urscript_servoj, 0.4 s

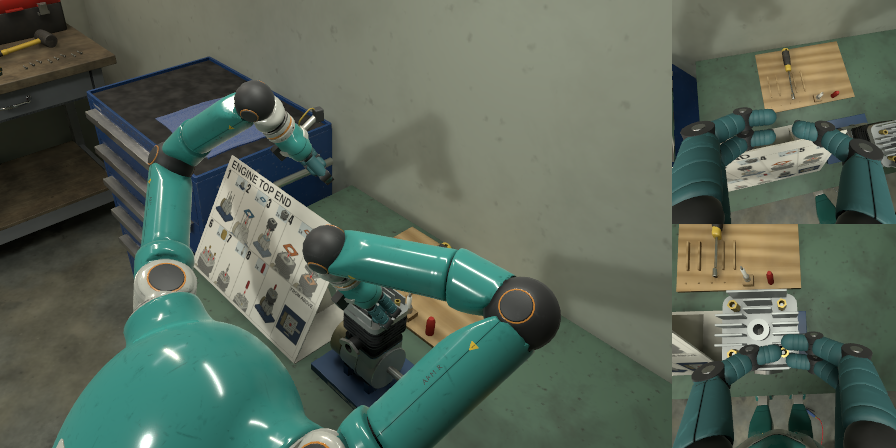R joints 152 50 -75 130 -79 93 20, 375 -22 228, 49 -2 -87, 2 -100 4, 1, tips 0 -11 129, 12 6 129, -12 9 131. L joints 113 86 -27 116 -82 106 -44, 476 252 346, 56 -13 -82, -24 -97 -1, 15, tips 0 17 129, 12 -16 131, -12 -16 130. Torso joints 358. Base. Camera -200 -573 1017, 52 61 -60, 76 -65 0
servoj([2.6458, 0.8810, -1.3137, 2.2642, -1.3826, 1.6304, 0.3572]) # right
rq_move(253) # right
set_thumb([0.000, -0.011, 0.129]) # right
set_index([0.012, 0.006, 0.129]) # right
set_middle([-0.012, 0.009, 0.131]) # right
servoj([1.9701, 1.5060, -0.4666, 2.0234, -1.4333, 1.8455, -0.7603]) # left
rq_move(224) # left
set_thumb([0.000, 0.017, 0.129]) # left
set_index([0.012, -0.016, 0.131]) # left
set_middle([-0.012, -0.016, 0.130]) # left
set_torso([0.358])
set_base([0.000, 0.000, 0.0000])

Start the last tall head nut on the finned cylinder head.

rq_move(255) # right
set_thumb([0.000, -0.010, 0.128]) # right
set_index([0.012, 0.006, 0.130]) # right
set_middle([-0.012, 0.005, 0.129]) # right
